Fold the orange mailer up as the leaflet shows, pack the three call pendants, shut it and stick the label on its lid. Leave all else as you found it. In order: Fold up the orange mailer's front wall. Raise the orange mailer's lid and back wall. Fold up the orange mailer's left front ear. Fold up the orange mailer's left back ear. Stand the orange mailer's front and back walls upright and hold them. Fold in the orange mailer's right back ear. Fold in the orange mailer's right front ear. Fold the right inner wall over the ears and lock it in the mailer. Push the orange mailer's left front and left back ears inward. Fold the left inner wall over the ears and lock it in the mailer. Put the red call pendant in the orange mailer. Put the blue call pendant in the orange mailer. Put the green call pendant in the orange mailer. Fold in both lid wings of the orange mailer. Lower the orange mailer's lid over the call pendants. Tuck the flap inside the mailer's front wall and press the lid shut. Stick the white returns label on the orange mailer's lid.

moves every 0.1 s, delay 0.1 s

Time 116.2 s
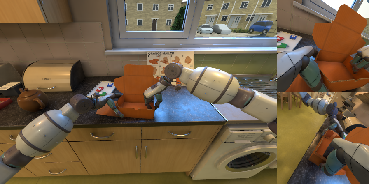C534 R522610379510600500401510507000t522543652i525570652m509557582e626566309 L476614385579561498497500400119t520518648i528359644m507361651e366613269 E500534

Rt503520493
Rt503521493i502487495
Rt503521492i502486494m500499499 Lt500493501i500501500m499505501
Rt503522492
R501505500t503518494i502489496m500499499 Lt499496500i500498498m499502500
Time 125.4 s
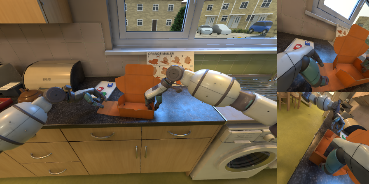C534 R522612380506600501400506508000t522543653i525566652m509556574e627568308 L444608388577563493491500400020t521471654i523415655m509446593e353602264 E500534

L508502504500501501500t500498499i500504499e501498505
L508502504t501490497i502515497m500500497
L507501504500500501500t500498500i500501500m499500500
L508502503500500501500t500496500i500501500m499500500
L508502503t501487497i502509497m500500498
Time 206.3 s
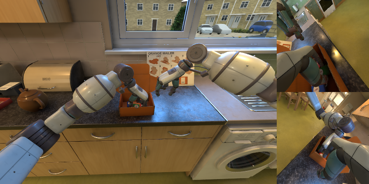C534 R538586383499598518400500493031t521522653i522594655m508554593e637559300 L498614382480598509402481493022t521472653i523415654m509444578e401595314 E500534

L495508500500501485500
L494509501500501486500
L495508504500501491500
L497507508
L499507508500500500500
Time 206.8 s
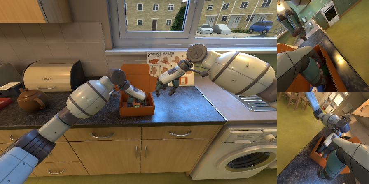C534 R538586383499598518400500493031t521522653i522594655m508554593e638559301 L498615383499600509400500494022t521472653i523415654m509444578e397601308 E500534

hold
hold
hold
L499506501
Lt501492499i501506499
L499504500t500501500i500501500
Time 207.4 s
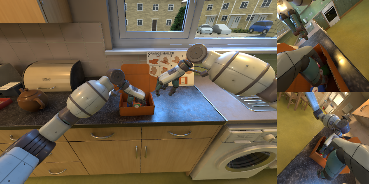C534 R538586383499598518400500493031t521522653i522594655m508554593e637559301 L497615384500600509400500494022t522471653i523415654m509444578e397601309 E500534

L499503500i500499500
Lt500501500
Li500499500
Lt500501500i500498500
L500493500t500504500i499495500
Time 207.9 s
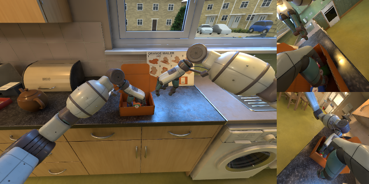C534 R538586383499598518400500493031t521522653i522594655m508554593e637559300 L497615384499600509400500494024t521474653i523414654m509444578e397601308 E500534

L500476500i499494501
L499461497502500500500t500504500m500500502
L496457492507500500500t500501500m500501507
L493461487510500501500m500502509
L491462486511500501500m500502509
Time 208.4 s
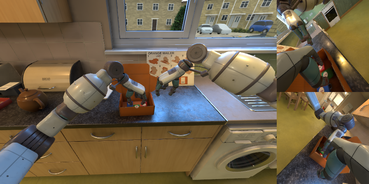C534 R538587383498598518400500493031t521522653i522594655m508554593e637559300 L496601382499599515400500494031t521478653i522408655m509445583e394595310 E500534

L493471489508500501500m500500507
L497486494504500500500i500499500m500500505
L500497499
hold
Lm500500501
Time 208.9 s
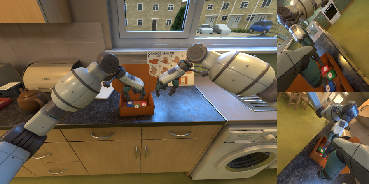C534 R538587383499598518400500493031t521522653i522594655m508554593e637559300 L494591379498597525400499494030t521477653i522407655m509446592e391593310 E500534

hold
hold
L499500499
hold
hold
